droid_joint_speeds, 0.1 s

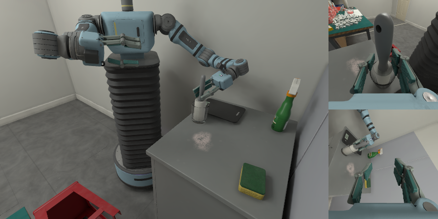R joints 75 -4 28 81 -96 34, 538 46 354, -13 98 -15, 34 19 92, 58. L joints 20 49 69 111 -92 96, 416 320 143, 26 -87 -42, -96 -29 1, 44. Torso joints 340. Camera 1068 83 458, -86 9 -50, 11 99 -1

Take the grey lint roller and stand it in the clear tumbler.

[-0.01, 0.00, 0.03, 0.00, 0.00, 0.02, 0.52, 0.02, 0.13, -0.07, 0.02, -0.09, -0.03, 0.37, 0.000]
